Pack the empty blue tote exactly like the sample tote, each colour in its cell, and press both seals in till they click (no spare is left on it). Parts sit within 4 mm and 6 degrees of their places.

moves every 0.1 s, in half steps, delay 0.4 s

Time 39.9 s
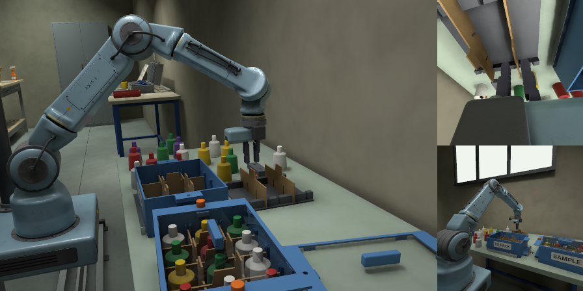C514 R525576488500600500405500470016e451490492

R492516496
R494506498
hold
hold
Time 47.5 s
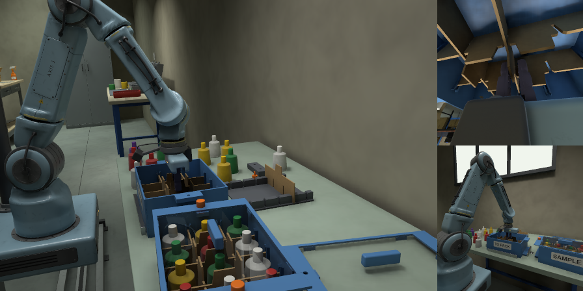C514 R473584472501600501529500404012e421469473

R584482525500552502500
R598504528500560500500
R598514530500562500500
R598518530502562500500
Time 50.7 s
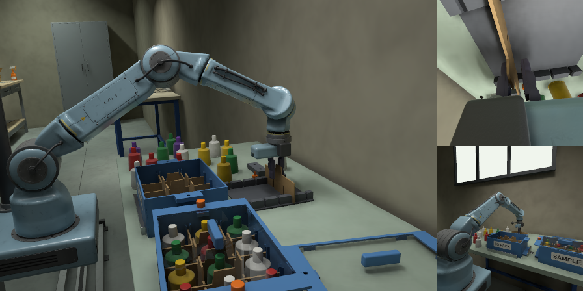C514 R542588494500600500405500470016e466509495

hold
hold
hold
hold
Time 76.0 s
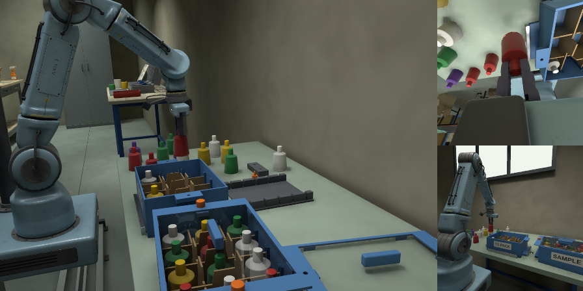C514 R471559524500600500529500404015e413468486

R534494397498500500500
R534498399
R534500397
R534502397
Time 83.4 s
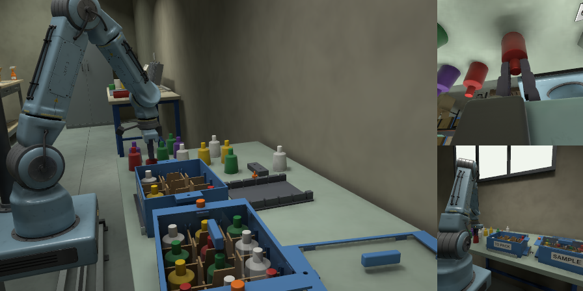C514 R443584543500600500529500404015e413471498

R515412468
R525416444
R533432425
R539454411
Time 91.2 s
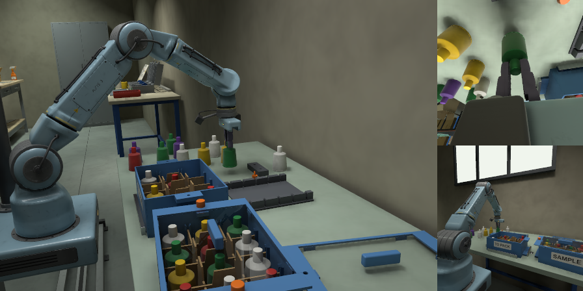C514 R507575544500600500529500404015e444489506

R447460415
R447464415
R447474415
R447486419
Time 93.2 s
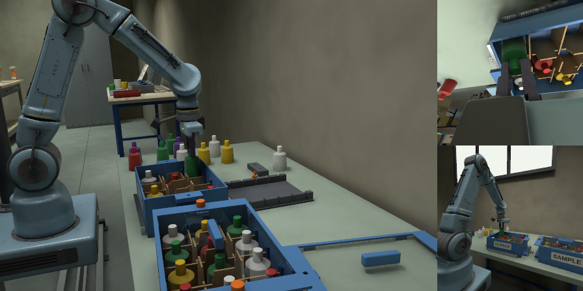C514 R480571501500600500529500404015e419469482

R500510500500500500508
hold
hold
hold
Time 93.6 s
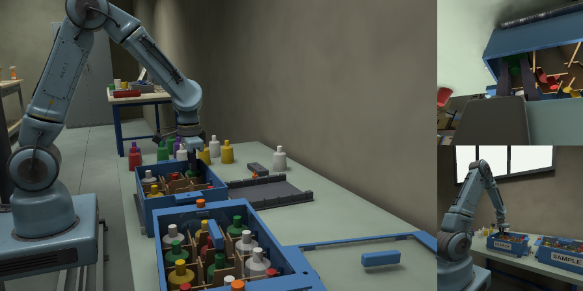C514 R480582501500600500529500404015e425472485

hold
R498478502
R498452508
R496424518
R493416534500500500507
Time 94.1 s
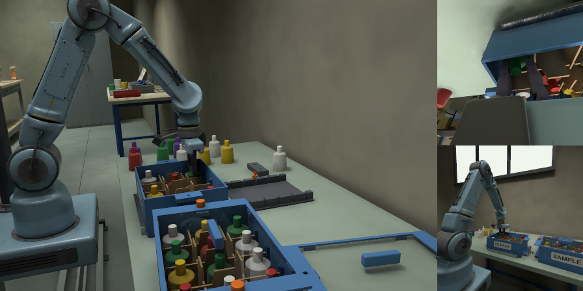C514 R480583501500600500529500404023e426473485

R485444566
R480480596
R480504610
R478508610
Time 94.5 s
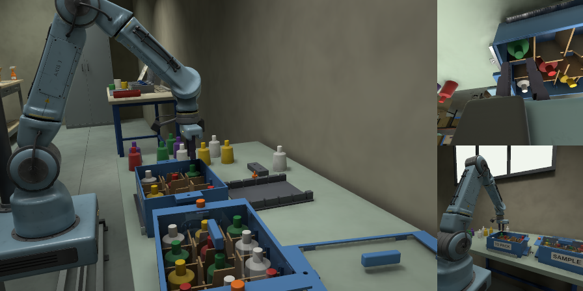C514 R480571504500600500529500404024e420470483

R476510610
R476510608
R476508610
R478510610
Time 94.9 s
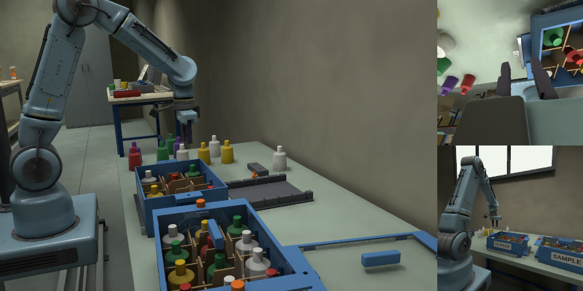C514 R476566521500600500529500404030e416469488

R478514608
R478516600
R483516578
R489516552
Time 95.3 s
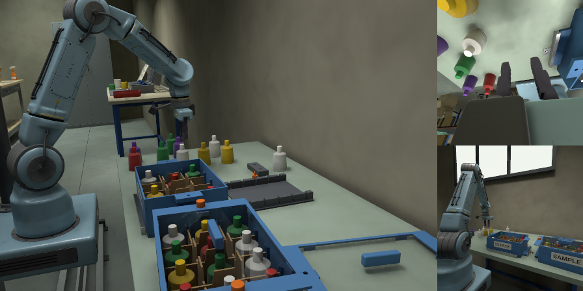C514 R470568548500600500529500404030e419473499

R494510524
R498504508
hold
hold
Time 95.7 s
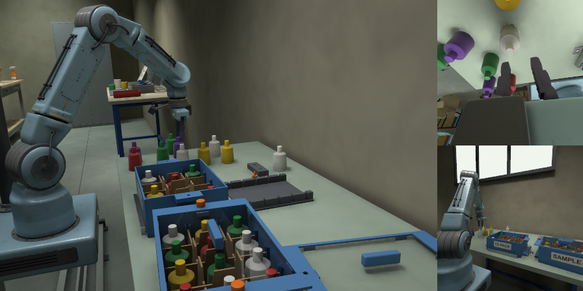C514 R466571568500600499529499404030e422479511

R500516500
R500532500
R500546500
R500548498
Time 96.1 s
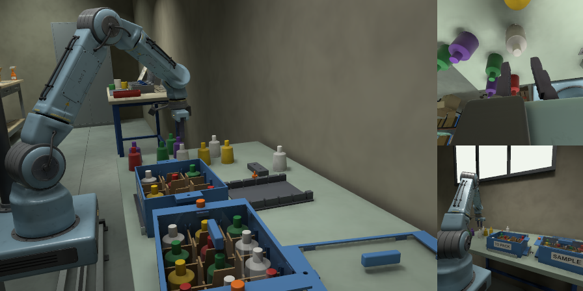C514 R465572570500600500529500404030e422480514

R502534494
R504518492
R502508494
hold
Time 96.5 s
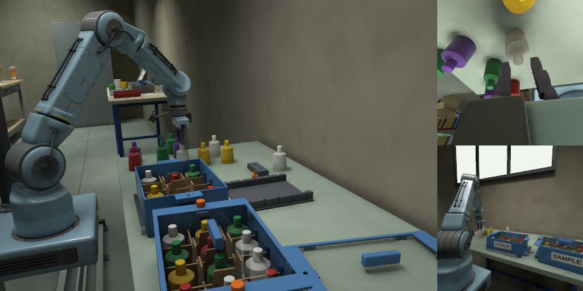C514 R465580569500600500529500404030e424482516

R500500498
R500498498500500500470
hold
hold
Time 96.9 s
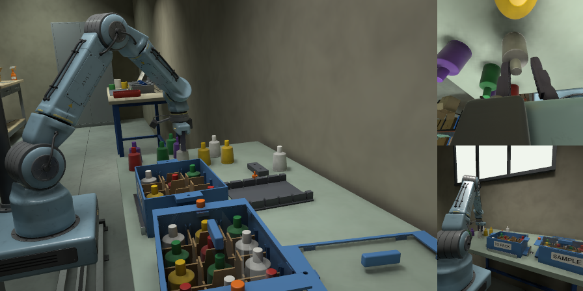C514 R466584568500600500529500404030e426484517

hold
hold
hold
hold
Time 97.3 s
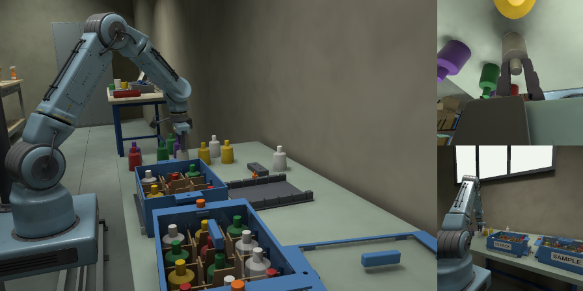C514 R466584568500600500529500404017e426484516

hold
R500478500
R502452494
R504428474
R505420450
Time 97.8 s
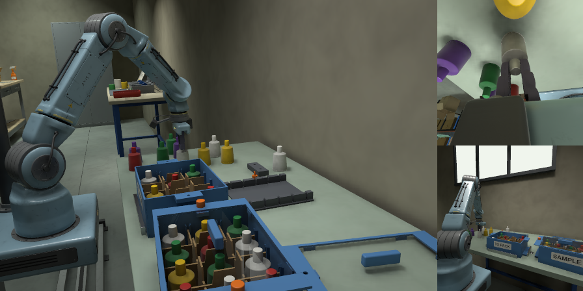C514 R466584568500600500529500404015e426484516

R507426426
R509442410
R512458400
R512470394
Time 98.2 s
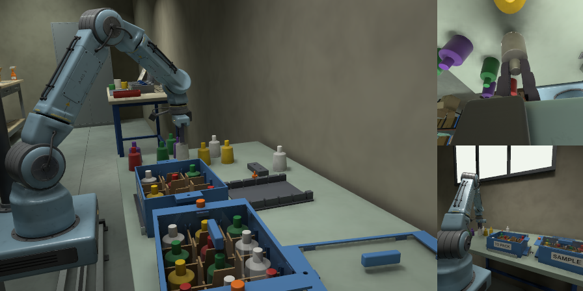C514 R466577567500600500529500404015e423480512

R512480394
R512486392
R512490390
R510492392
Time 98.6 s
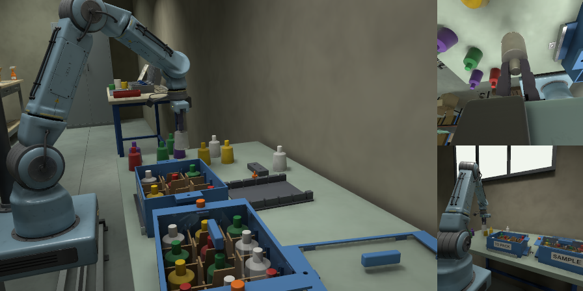C514 R468562550500600500529500404015e416471498

R510496392
R512500392
R512500390
R512500392
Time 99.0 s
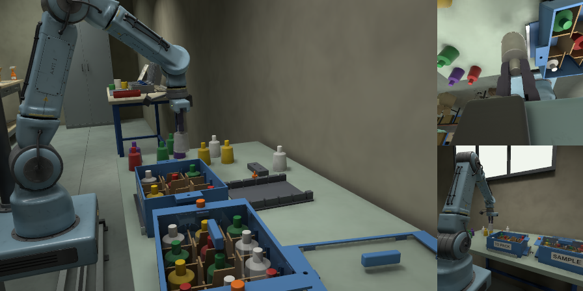C514 R471558524500600500529500404015e410467486

R512500390
R512500390
R510500390
R512500390
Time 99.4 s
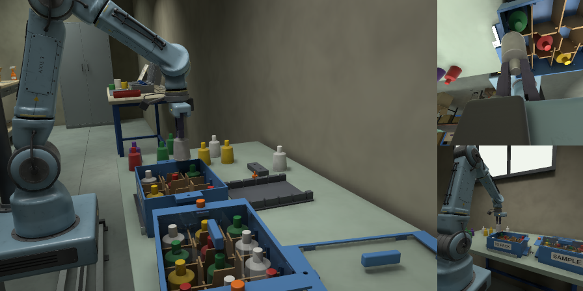C514 R474557500500600501529500404015e406465478

R512500392
R510500398
R509500420
R507502446
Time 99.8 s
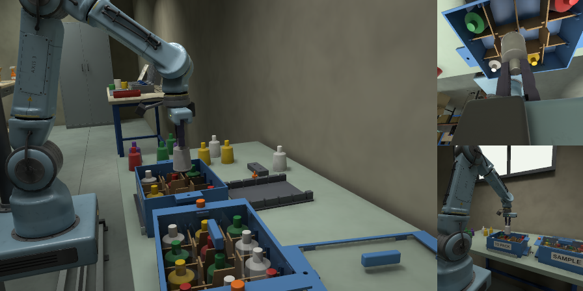C514 R476558476500600501529501404015e406465473

R504500474498500500500
R500500490
hold
hold
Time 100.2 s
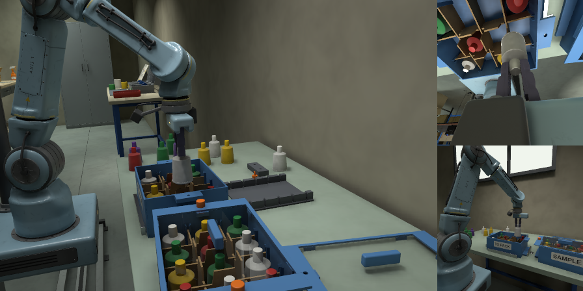C514 R479558455500600501529501404015e409466469

R502512502
R504528502
R502548500
R500560500
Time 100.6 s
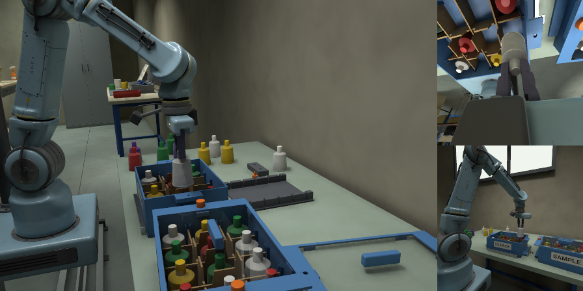C514 R479558451500600500529500404015e410466469

R500570500
R500570500
R500558500
R500542502
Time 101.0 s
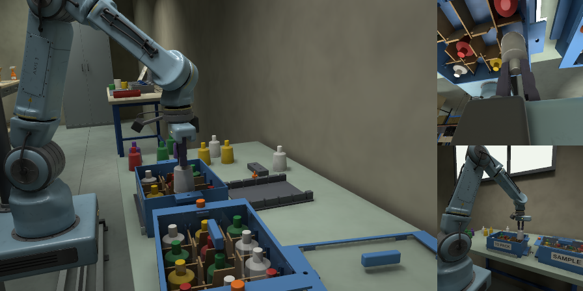C514 R479564451500600500529500404015e414467469

R500528502
R500518500500500500510
R500510500500500500508
hold
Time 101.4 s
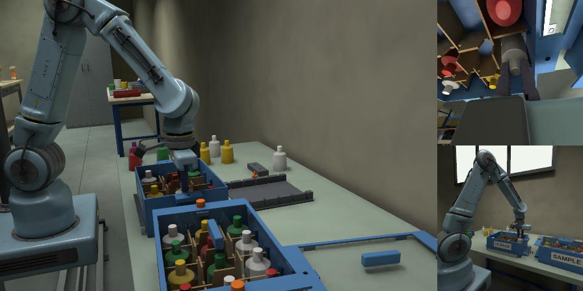C514 R479578451500600500529500404015e423470468

hold
hold
hold
R498476502
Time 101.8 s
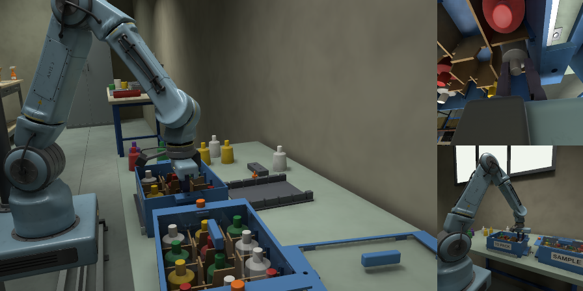C514 R480583451500600500529500404021e426472468

R498450506
R498424520
R503418538500500502507
R503442568
R506478596
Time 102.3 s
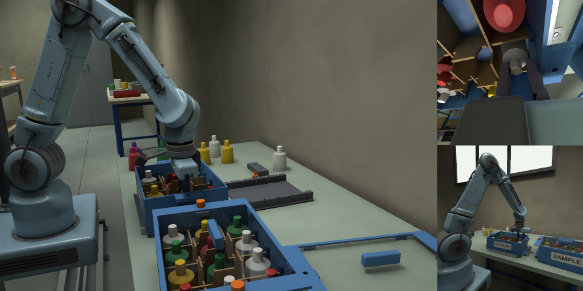C514 R479581451500600500529500404023e425471468

R506500612
R506504614
R506506616
R506506614
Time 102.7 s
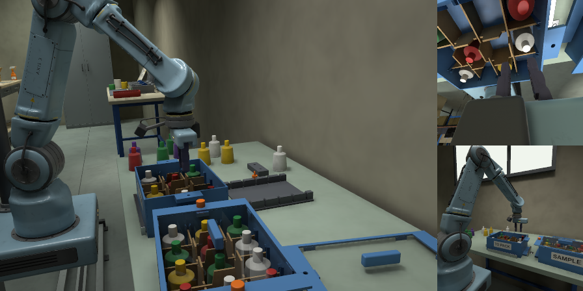C514 R480566460500600500529500404030e414467471

R506504612502500498500
R506504614
R506504612
R506506612
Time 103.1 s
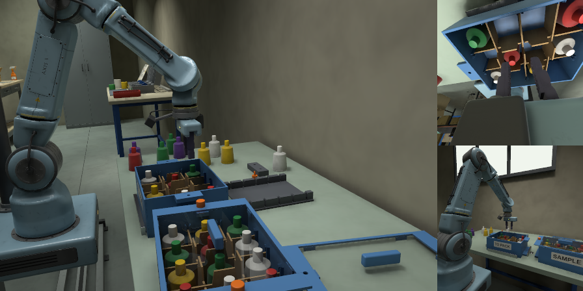C514 R481566485499600500529500404030e415468478

R506506612
R506506612e521522558
R506504614
R504506614
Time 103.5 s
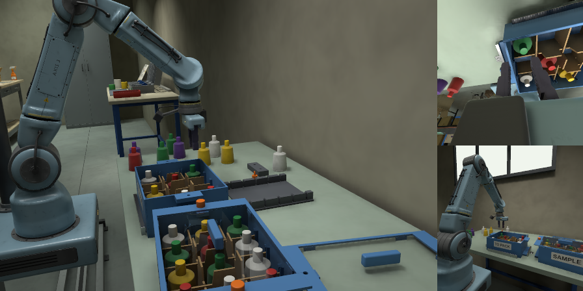C514 R482567509500600500529500404030e418470486

R506506612
R506508612
R506510612
R506512606
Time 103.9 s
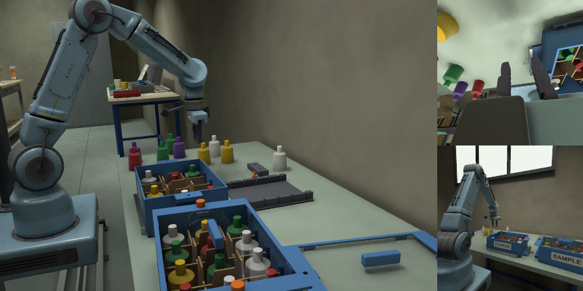C514 R483568534500600500529500404030e423474498

R503514582
R503514554
R502508526
R500502508
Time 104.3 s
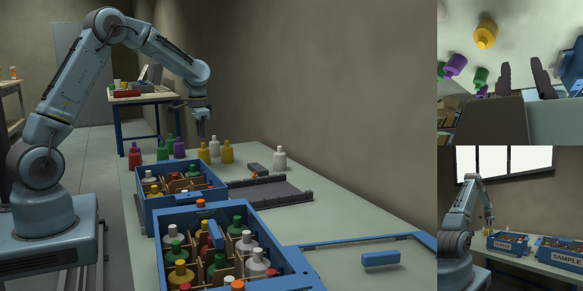C514 R484569556500600500529500404030e428482512

hold
R500500500
R500504500
R500516500
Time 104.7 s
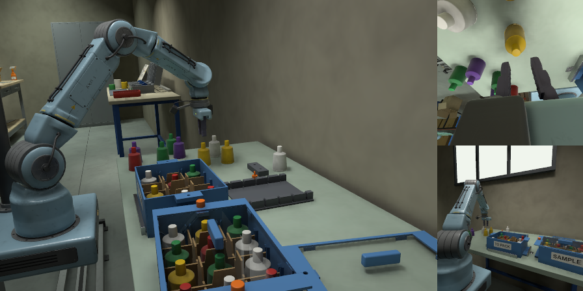C514 R484572571500600500529500404030e431488520

R500532500
R500544498
R500548498
R502534496
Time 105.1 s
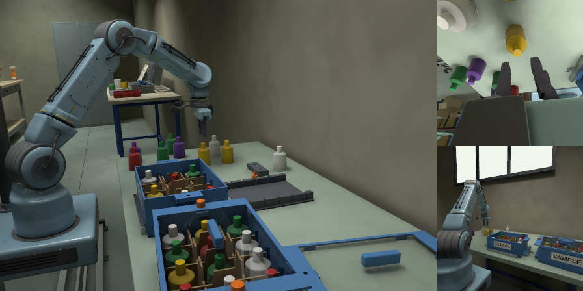C514 R484573572500600500529500404030e431488520

R502520492
R502508492
hold
hold
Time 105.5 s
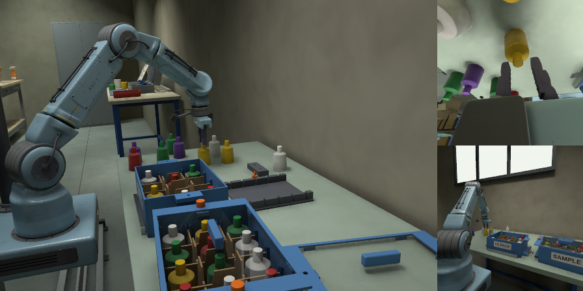C514 R484581572500600500529500404030e433491522

R500500500500500500470
hold
hold
hold
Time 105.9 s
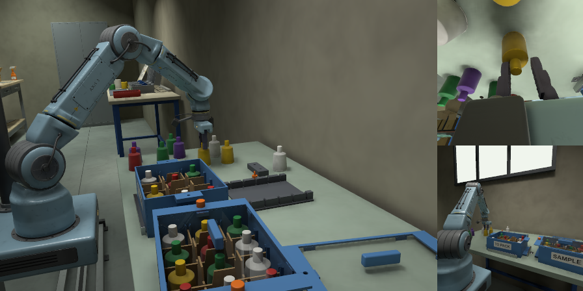C514 R485584570500600500529500404030e434492522

hold
hold
hold
hold
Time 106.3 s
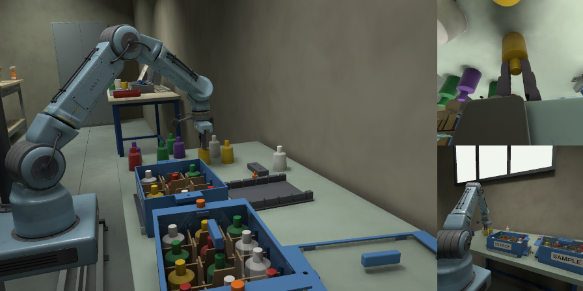C514 R485584570500600500529500404016e434492522

R498482494
R496462484
R489450456
R483450430
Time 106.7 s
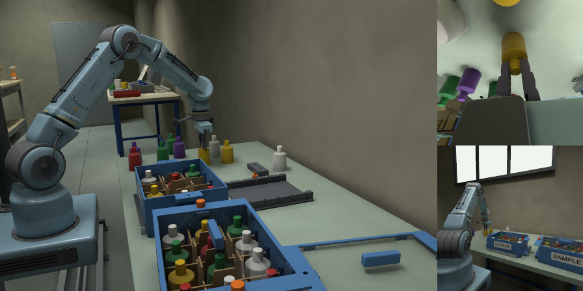C514 R485584570500600500529500404015e434492522

R477452414
R477456410
R477462410
R477464408
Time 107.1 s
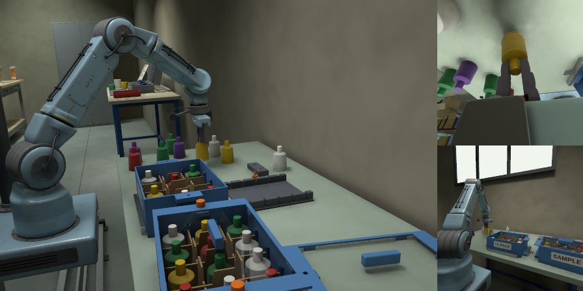C514 R483576564500600500529500404015e431487517

R475464406
R474464404
R476466404
R477468406
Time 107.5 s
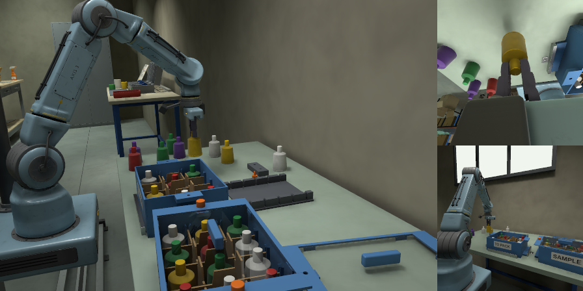C514 R479568547500600501529500404015e423476503

R474470404
R474474404
R477482406
R477492412
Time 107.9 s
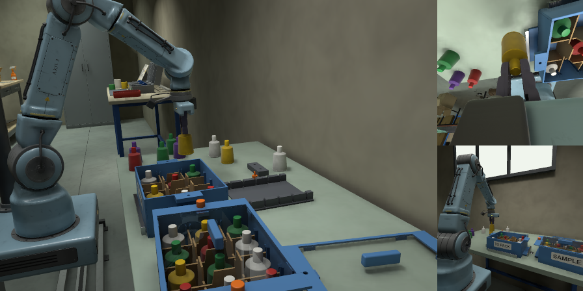C514 R473559524500600501529500404015e412468490

R483506436
R491518464
R496516486
hold
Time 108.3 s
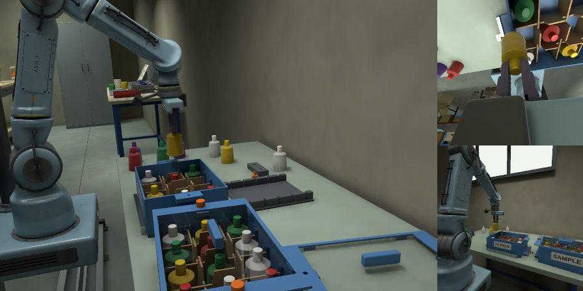C514 R467554503500600501529501404015e401464479

hold
hold
R498512500
R496530500
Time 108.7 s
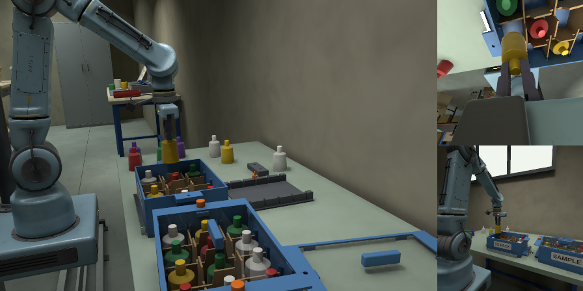C514 R466557496500600500529500404015e399464476

R498548500
R500560500
R500568500
R500570500
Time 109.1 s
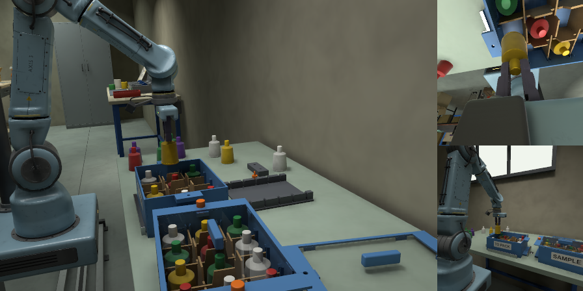C514 R465559496500600500529500404015e399464476

R500560500
R500546500
R498530500
R500520500500500500510
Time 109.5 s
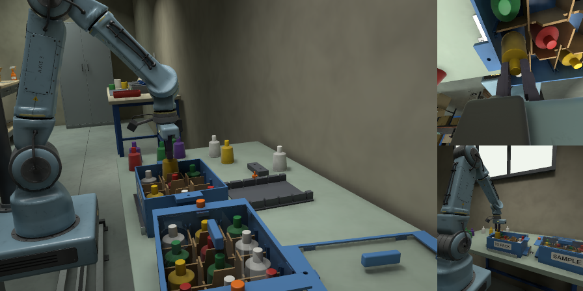C514 R465571496500600500529500404015e406465480

R500510500500500500508
hold
hold
hold
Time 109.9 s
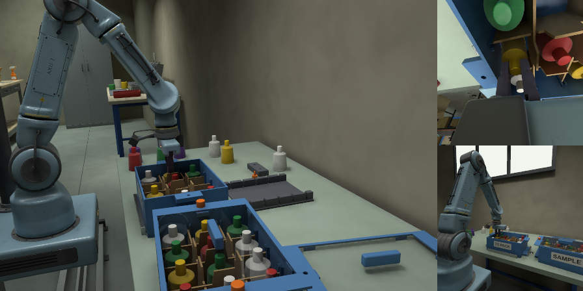C514 R465582496500600500529500404016e414468483

hold
R498480504
R498458508
R492434512
R488418522
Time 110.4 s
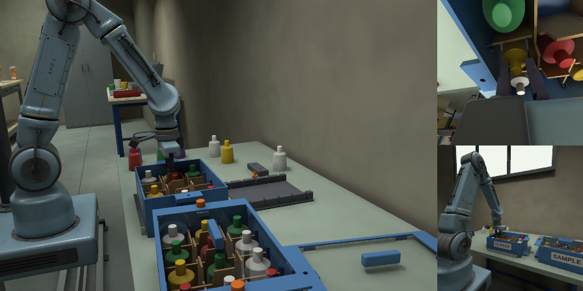C514 R465583496500600500529500404023e415468484

R473424544
R461446567500500500507
R451472583
R447490587
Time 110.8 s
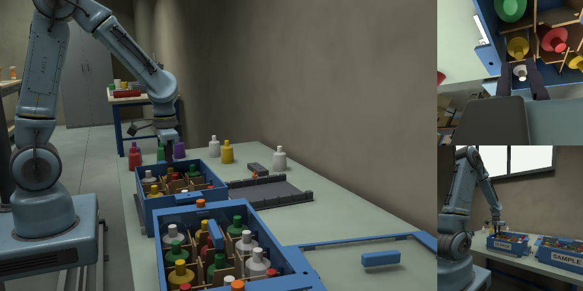C514 R464572498500600500529500404023e408466481

R447500589
R447500589
R447500589
R445502591
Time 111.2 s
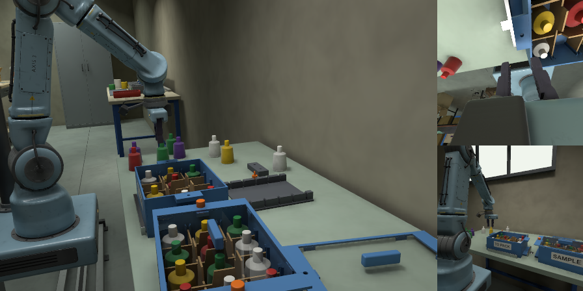C514 R456562511501600500529500404030e398464479

R447504589
R447506591
R447508589
R447514587
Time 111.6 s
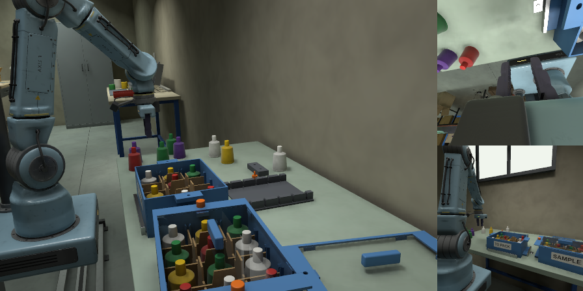C514 R443562533500600500529500404030e397464483

R449526583
R455536575
R469540553
R484536524
